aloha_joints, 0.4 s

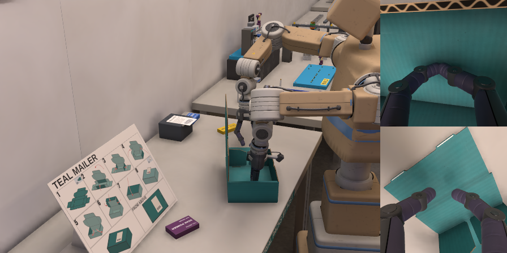R joints 100 32 -122 101 -55 8 8, 380 -224 845, -4 15 -99, -86 50 11, 20, tips 0 -19 146, 0 18 147. L joints 91 3 -116 98 -55 -11 97, 352 38 816, 11 -18 -98, -8 98 -18, 0, tips 0 0 143, 0 -10 145. Torso joints 502. Base. Camera 353 1469 1662, 14 -91 -40, -99 -14 -3
[1.588, 0.060, -2.017, 1.704, -0.955, -0.184, 1.699, 0.00, 0.000, 0.000, 0.143, 0.000, -0.010, 0.145, 1.748, 0.555, -2.132, 1.756, -0.954, 0.139, 0.146, 0.16, 0.000, -0.019, 0.146, 0.000, 0.018, 0.147, 0.502, 0.000, 0.000, 0.000]

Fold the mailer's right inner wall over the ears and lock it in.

[1.571, 0.049, -2.032, 1.682, -0.952, -0.192, 1.691, 0.00, 0.000, -0.017, 0.132, 0.000, 0.025, 0.124, 1.783, 0.467, -2.206, 1.722, -1.019, 0.127, -0.082, 0.16, 0.000, -0.018, 0.146, 0.000, 0.019, 0.147, 0.502, 0.000, 0.000, 0.000]
